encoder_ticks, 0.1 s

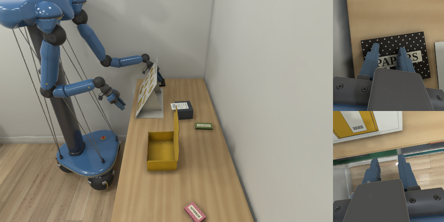R joints -5 -27 131 -3 -69 5, 390 -200 74, 57 0 -82, 1 -100 0, 35. L joints 13 15 80 18 -64 -31, 647 285 30, 57 -15 -81, -25 -97 0, 34. Torso joints 693. Base. Camera 657 -1421 903, 2 81 -58, 100 -2 0
1994,1736,3540,2016,1265,2101,35,2197,2223,2958,2249,1323,1695,34,693,0,0,2048

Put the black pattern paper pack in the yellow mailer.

1992,1736,3540,2015,1264,2102,34,2209,2156,3043,2249,1294,1689,35,693,0,0,2048
